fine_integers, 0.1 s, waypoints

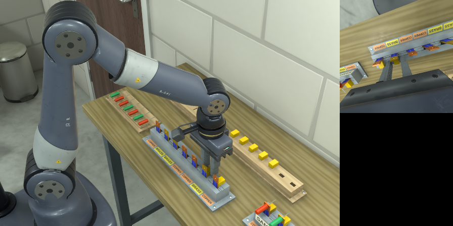R 402 -185 65, 0 0 -100, 8 100 0, 25. Base. Camera -112 -703 827, 47 62 -62, 77 -63 -4
40179,-18534,6486,1310,31364,12,2483,0,0,0

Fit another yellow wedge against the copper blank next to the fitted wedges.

43422,-20431,7864,1314,31339,56,2483,-7,-14,-1
